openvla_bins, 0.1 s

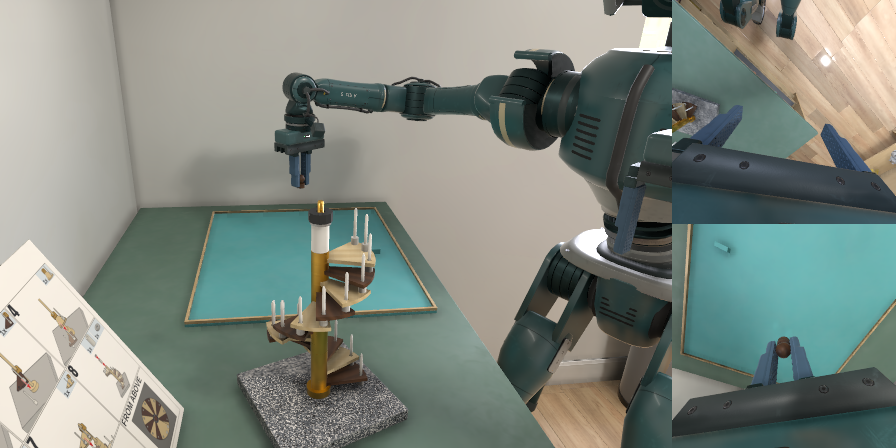R -83 -101 1175, -2 93 37, -71 25 -65, 18. L 348 37 502, -2 93 37, 62 30 -72, 110. Base. Camera 504, 2 -93 -37

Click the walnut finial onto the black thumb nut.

126 128 109 128 125 128 1 128 128 128 128 128 128 255 128 128 128
